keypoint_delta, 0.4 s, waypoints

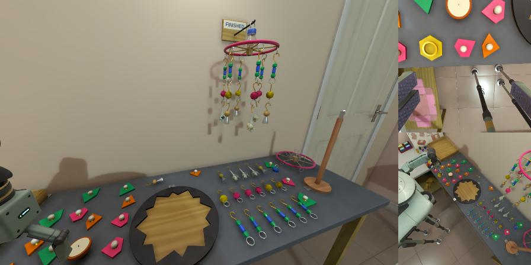R -323 314 149, 0 100 0, 97 0 25, 120. Base. Head -32 19. Camera 501, 0 33 94, 100 0 0

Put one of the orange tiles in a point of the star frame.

R501499497500500503500500504 B533491493
